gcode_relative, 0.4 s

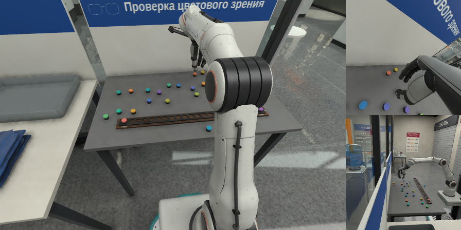R 776 -81 130, 2 -2 -100, 73 -68 3, 34, tips 22 39 177, 34 94 178, 9 95 178, -14 57 94, -31 55 85. Base. Camera 21 147 564, 67 -8 -74, -11 -99 0

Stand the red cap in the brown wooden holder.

G91 G1 X43.6 Y-8.0 Z-29.4 A-0.1 B0.1 C-7.6 S34.0
